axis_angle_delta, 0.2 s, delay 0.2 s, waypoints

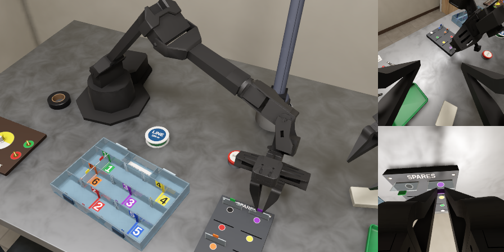R 331 20 50, 46 -6 -89, 13 99 0, 11. L 281 190 174, 44 -63 -64, -81 -58 0, 66. Camera 796 23 728, -67 -23 -70, -31 95 -1

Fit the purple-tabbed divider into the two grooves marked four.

right position: 0.0 -0.1 1.0; rotation: -0.52 0.85 0.04 0.6; gripper: 0.7
left rotation: 0.13 -0.40 -0.91 0.9
